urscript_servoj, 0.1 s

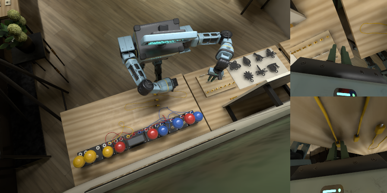R joints 117 -8 -118 98 109 -95 32, 295 -38 822, -23 -60 -77, 93 -36 0, 13. L joints 126 86 -87 125 96 -89 8, 401 396 1003, 17 -9 -98, -52 -86 -1, 16. Torso joints 410. Base. Camera 832 -354 2208, -33 13 -94, 26 97 5
servoj([2.0341, -0.1328, -2.0646, 1.7048, 1.9014, -1.6599, 0.5615]) # right
rq_move(225) # right
servoj([2.2000, 1.5057, -1.5241, 2.1752, 1.6695, -1.5541, 0.1358]) # left
rq_move(218) # left
set_torso([0.410])
set_base([0.000, 0.000, 0.0000])

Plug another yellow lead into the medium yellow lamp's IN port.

servoj([2.1088, -0.1081, -2.0074, 1.7512, 1.9603, -1.6913, 0.5653]) # right
rq_move(255) # right
servoj([2.2027, 1.5058, -1.5218, 2.1758, 1.6715, -1.5571, 0.1367]) # left
set_base([0.000, 0.000, 0.0001])
